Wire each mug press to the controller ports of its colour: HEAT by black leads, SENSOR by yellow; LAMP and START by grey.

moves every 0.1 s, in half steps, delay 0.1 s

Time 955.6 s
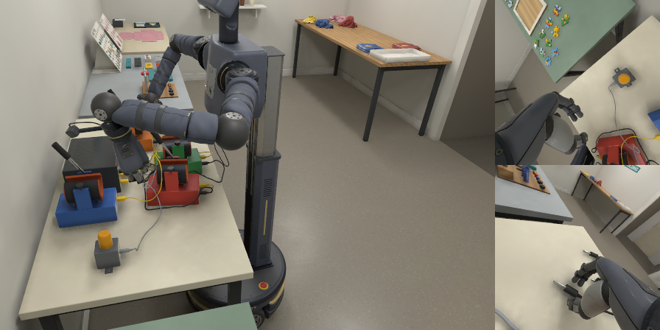C532 R396722710492599506557500582027t515525624i523568625m506568626r490541566l478539559e421614721 L426645479502574567461439569029t515475624i523432626m506431625r490460566l478461559e495604462

R500516500t500504500i500496500m500495500
R500510500i500495500
Rt500504500i500495500m500495500
Rt500504500i500495500m500496500
Rt500504500i500495500m500496500
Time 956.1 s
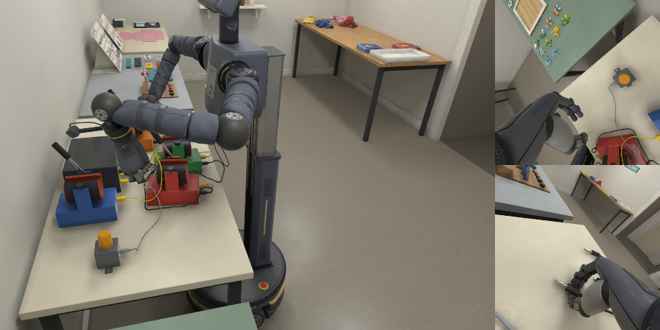C532 R397725710492599506557499582018t515529624i523563625m506563625r490541566l478539559e419615720 L426645479502574567461439569029t515475624i523432626m506431625r490460566l478461559e495604462

Rt500504500i500495500m500496501
R499504498t500502500i500494500m500497501
Rt500501500i500499500m500501501
Rt501509497i499496498m500498499l501500499
Rt502518494i498492496m500494497r500500497l501500497
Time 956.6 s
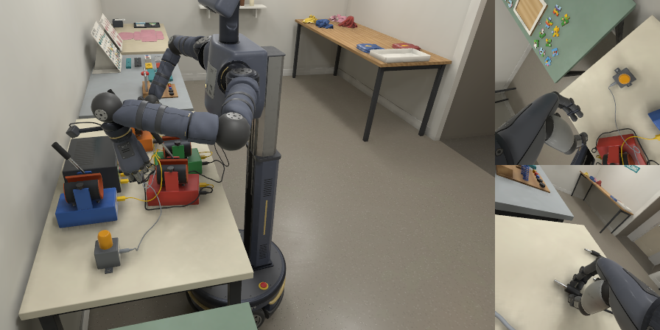C532 R397725710492599506557499582013t515531625i524559626m506560625r490541566l479539559e419615720 L426645479502574567461439569029t515475624i523432626m506431625r490460566l478461559e495604462

Rt502524491i498489495m499491496
Rt502522492i498488496r500500497
Rr500500497l501500498
Rl501500498
R500498500r500500497l500500498
R500494500r500500497l500500498
